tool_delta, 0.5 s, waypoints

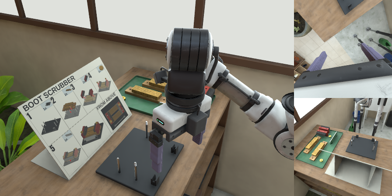R 58 386 382, -3 100 0, 76 2 65, 110. Base. Camera 729, -1 55 83, 100 2 0

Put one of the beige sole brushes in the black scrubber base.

R522516510500502499500
